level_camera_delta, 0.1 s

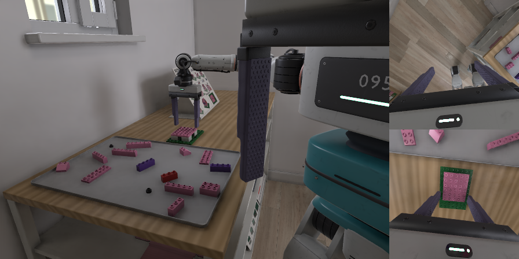R -46 326 987, 0 100 1, -91 -1 41, 86. L 88 122 159, 0 100 0, -48 0 88, 128. Base. Camera 386, -1 34 94, 100 3 0

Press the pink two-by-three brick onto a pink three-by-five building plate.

R490491468500515500500 L500500500 B500500500
